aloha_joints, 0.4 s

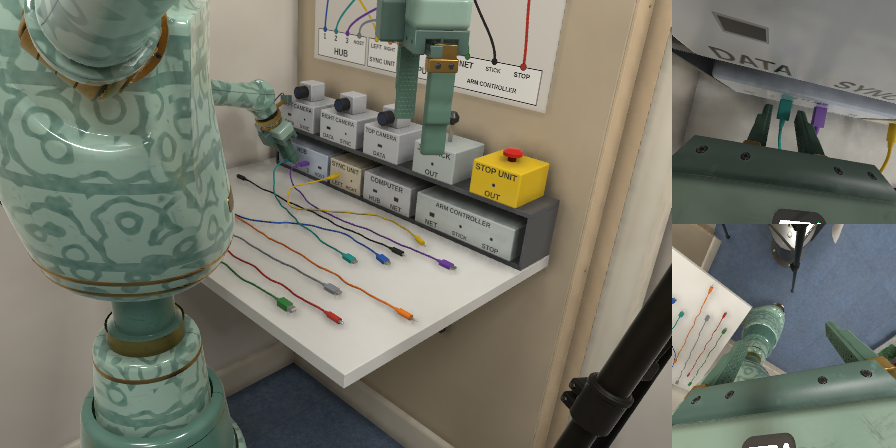R joints 141 64 -118 122 153 -115 92, 349 -297 451, 0 0 -100, 0 -100 0, 110. L joints -17 46 34 63 69 -56 7, 261 745 57, 40 30 -87, 61 -80 0, 32. Torso joints 439. Base. Camera 205 -860 611, 11 90 -43, 99 -10 4
[-0.299, 0.800, 0.586, 1.106, 1.209, -0.969, 0.122, 0.29, 2.458, 1.121, -2.054, 2.126, 2.667, -2.008, 1.599, 1.00, 0.439, 0.000, 0.000, 0.000]

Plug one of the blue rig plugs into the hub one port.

[-0.508, 0.718, 0.730, 1.470, 1.059, -1.145, 0.606, 0.29, 2.457, 1.120, -2.054, 2.125, 2.667, -2.007, 1.598, 1.00, 0.439, 0.000, 0.000, 0.000]
